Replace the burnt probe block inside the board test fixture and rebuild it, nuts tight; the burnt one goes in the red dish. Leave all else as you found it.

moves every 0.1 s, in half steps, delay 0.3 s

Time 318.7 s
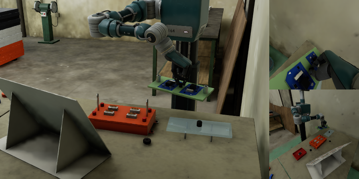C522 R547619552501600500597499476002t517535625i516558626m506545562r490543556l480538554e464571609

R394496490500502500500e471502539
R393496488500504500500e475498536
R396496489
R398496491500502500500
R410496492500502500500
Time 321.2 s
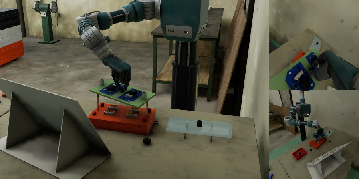C522 R491621545503600499596497473002t517535625i516558626m506545562r490543556l480538554e450574628

R502498502500488500500
R502498502500488500500e507496486
R504496499500486498500
R502498500500488498500
R502498502500488500500
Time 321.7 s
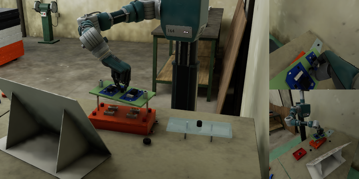C522 R491622545504600499598496479002t517535625i516558626m506545562r490543556l480538554e451575626

R502498502500488500500
R504496501500486500500
R504498501500486498500
R502498502498488498500
R502498502500490500500
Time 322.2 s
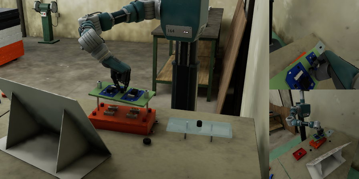C522 R491622545505600499600495492002t517535625i516558626m506545562r490543556l480538554e453575623

R502496502500492500500
R504496501500492500500
R502496502500494500500
R502498502500496500500
hold
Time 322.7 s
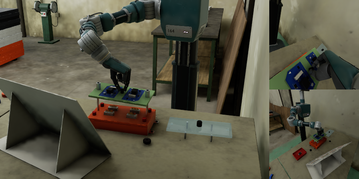C522 R491622545506600499600494501002t517535625i516558626m506545562r490543556l480538554e455575620

hold
hold
hold
hold
hold
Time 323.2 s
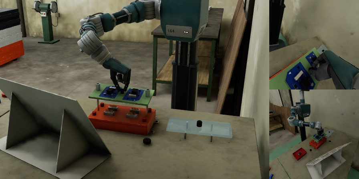C522 R491623545506600499600494505002t517535625i516558626m506545562r490543556l480538554e455575620

hold
R502496502
R498500502500500498500
R498502502499500496500
R498502502
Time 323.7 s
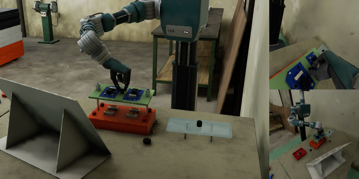C522 R491623545506600499600494505002t517535625i516558626m506545562r490543556l480538554e455575620

R502502502
R502504502
R504504501
R502504502
R502506502
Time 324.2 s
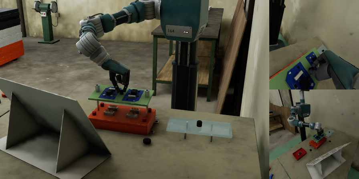C522 R490624545508600499600492505002t517535625i516558626m506545562r490543556l480538554e455576620

R502506502
R504504501
hold
hold
hold
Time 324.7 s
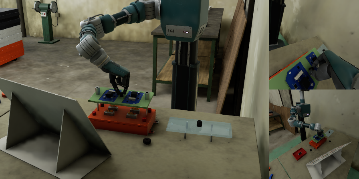C522 R490626545508600499600492505002t517535625i516558626m506545562r490543556l480538554e456577620

R502508502e502498500
R502522502
R502534502
R502536502
R502536502
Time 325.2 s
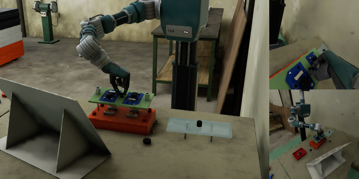C522 R490627545508600499600492505002t517535625i516558626m506545562r490543556l480538554e456578620

R502532502
R502526502
R502516502
R502508502
hold
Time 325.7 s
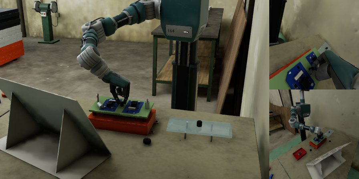C522 R490636545508600499600492505002t517535625i516558626m506545562r490543556l480538554e457582620

hold
R502504500t500508498i501492498l499500500
Rt500499500i500499500l500500501
Ri500501500l501500500
Rt500498500i500501500l501500500
Rt500498500i500502500
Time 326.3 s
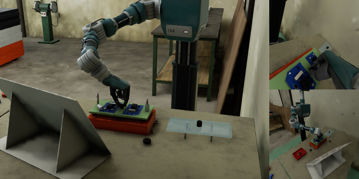C522 R490640545508600499600492505002t517535625i516559626m506545562r490543556l479538554e458583620

Rt500497500
Rt499493500i499507499m500498503r500498503l500500501
Ri499507499m500499503r500497504l500500503
Rt499495499m500500505r500498507
Rt499498500m500500504
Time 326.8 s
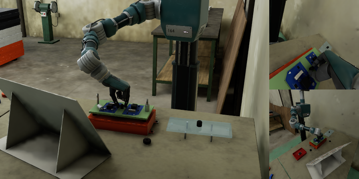C522 R490640545508600499600492505006t517532625i516561627m506545563r490543556l479538554e458584619

Rt499499500m500498505r500500504l500500501
Rt499500500i500499500m500498504l500501501
Rm500499504r500500502
Rl500501501
R504496501l500500501
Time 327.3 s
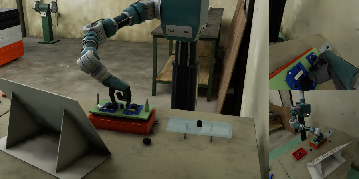C522 R490640545508600499600492505015t516525625i515569626m507543570r490540564l479538557e458584620

Rm500501501r500500501l500500501
R502490502
R502478502m500501501
R498458500498500500500
R490444502496496501500e490470500
R472448502488486501500
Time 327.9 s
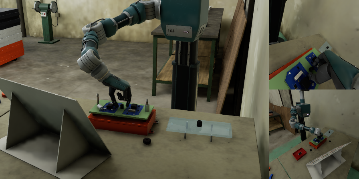C522 R490640545508600499600492505015t515526624i515568626m507543573r490540566l478538559e458583620

R454468504477472499500
R440488505471460498500
R431498504467456499500
R435504503469460500500
R446510503473466500500
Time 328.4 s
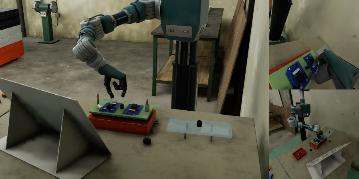C522 R486629544508599493599493512015t515526624i515568626m507543574r490540566l478539559e455578621

R464518502482476500500
R484528501
R498526500
R502514502500500502500
hold
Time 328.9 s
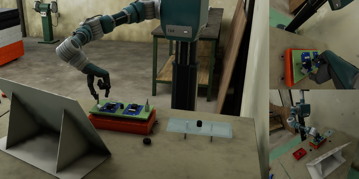C522 R469630544516594470588500547015t515526624i515568626m507543574r490540566l478539559e454579622

hold
hold
hold
R502508500
R502518500
R504524499e508504490
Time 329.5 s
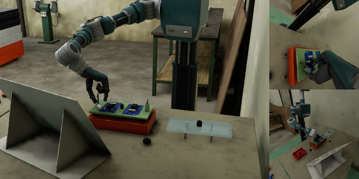C522 R468634544516594470588501548015t515526624i515568626m507543574r490540566l478539559e455580622

R504522499
R502520500500502500500
R502518502
R503510503
hold
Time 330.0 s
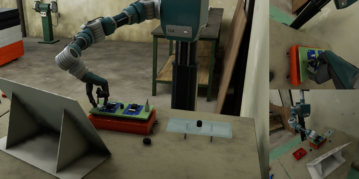C522 R468639544516594470588500548015t515526624i515568626m507543574r490540566l478539559e456581621

hold
hold
Rt500503500i500496500
Rt500505500i501494500
Rt500505500i501494500
Rt500505500i501494500
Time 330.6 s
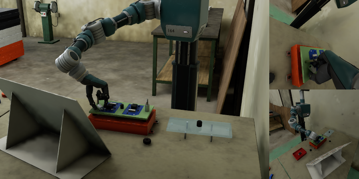C522 R468641544516594470588500547015t515526624i515568626m507543574r490540566l478539559e457582621

Rt500504500i500494500
Rt500505500i501493500
Rt500504499i500495498
Rt501509497i502490496m500500498r500500498l501501499
Rt502514495i503485494m500500497r500500497l501501497
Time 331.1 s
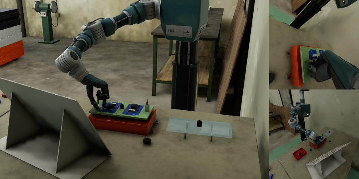C522 R468641544516594470588500547006t515532625i516561626m507543574r490540566l478539559e457582621

Rt501510497i502490497m500500497r500500497
Rt501506498i501494498m500500497r500500497l501500498
Ri500494498m500500497r500500497l500500498
Rm500500497r500500497l500500498
Rm500500497r500500497l500501498
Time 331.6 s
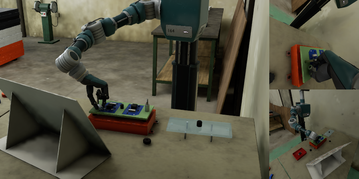C522 R468641544516594470588500547004t515532624i516559626m507543571r490540563l479539556e457582621

hold
Rt501509498i501493498m500501498r500501499l500501499
Rt501513496i502489496m500501498r500501499l500501499
Ri502488496m500501498r499501498l500501498
Rt501514496i502487496m500500498
Rt501513496r500501498
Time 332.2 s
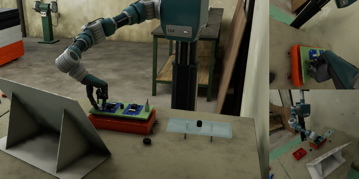C522 R468641544516594470588500547005t515532624i516559626m507544566r490541559l479541553e457582621

hold
hold
R504486499
R504470499
R502448502
R503434503
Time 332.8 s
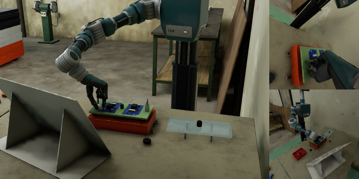C522 R468641544516594470588500547004t515532624i516559626m507545564r490542557l478541551e457582621

R501424504503502497500
R501428506507508494500e493468497
R501452504514516489500
R501480504519522486500
R500494502523524483500t502515496i503486495m500501499r499501499
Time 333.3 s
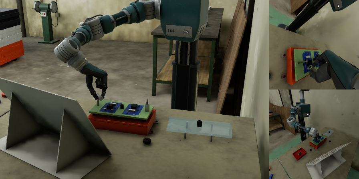C522 R468628544516594470588499547004t515532624i516559626m507545564r490542556l478541551e454578622

R500496502523526483500t502513496i502487495
R501496504523526483500
R501496504521526483500
R499496504521526483500
R499498504523526483500
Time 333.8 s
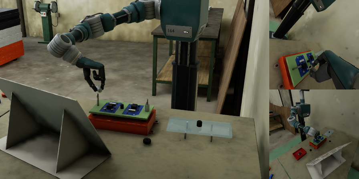C522 R467622545524596483594481528004t515533624i516559626m507545563r490543556l478542551e456576619

R501498504523526483500
R501498504521526483500
R499498506521526483500
R499498506523526483500
R499498506523526483500
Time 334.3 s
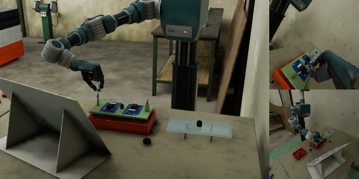C522 R467621546536593495593464500005t515532624i516559625m507546563r490543556l478542551e457578618

R499498506521526483500
R499498506521526483500e491506514
R499500506523526483500
R499500506523526485500
R499500506523526483500
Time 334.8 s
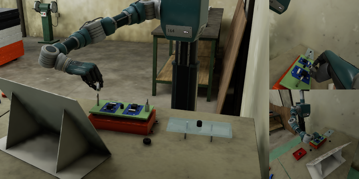C522 R466620547550586503583453471005t515532624i516559625m507546563r490543556l478542551e456582621

R499498506521526483500
R499500506521526483500
R499498506521526483500e492526530
R500500508523526483500
R500500508523526483500e495530536
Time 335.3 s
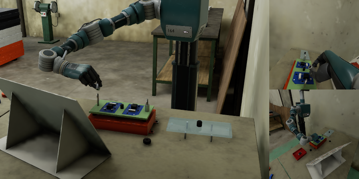C522 R466620548563578507567450446005t515532624i516559625m507546563r490543556l478542551e453585627

R499500506523526483500
R499500506521526483500
R500500508521526483500
R500500508523526483500e495522542
R500500508523526483500e496522540
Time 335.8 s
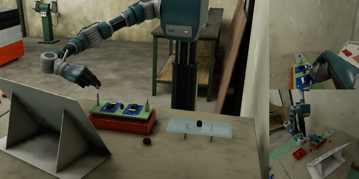C522 R465620549576564505542456421005t515532624i516559625m507546563r490543556l478542551e450591637

R499500506521526483500
R497498507521528483500
R500500508523528483500
R502500508523526483500
R501500506521526483500e498510537
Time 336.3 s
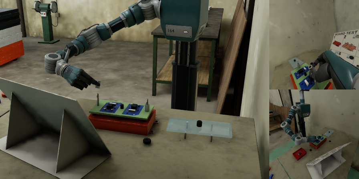C522 R465619551586552498516469406005t515532624i516559625m507546563r490543556l478542551e448595649

R499502506521526483500
R499502506521524483500
R501502506519520486500
R501506506512516491500
R501512506507510494500
